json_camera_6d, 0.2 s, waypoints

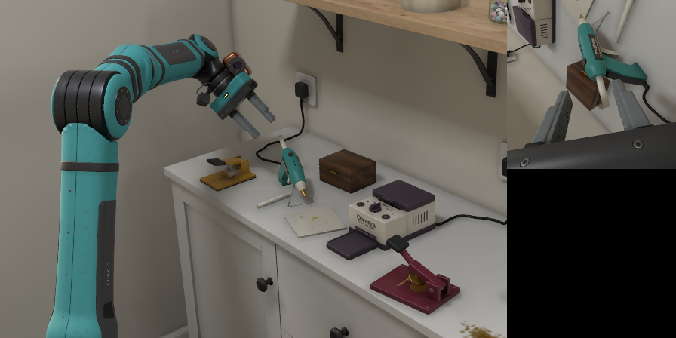R 20 -102 1974, 69 72 -3, -60 60 53, 48. Camera 869, -7 -91 -41
{"arm": {"position": [0.020, -0.102, 1.974], "rotation": [-0.394, 0.349, -0.850, -0.604, 0.599, 0.525], "gripper": 0.048}}

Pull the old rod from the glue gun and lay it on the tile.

{"arm": {"position": [0.015, -0.101, 2.000], "rotation": [-0.357, 0.335, -0.872, -0.584, 0.649, 0.488], "gripper": 0.048}}
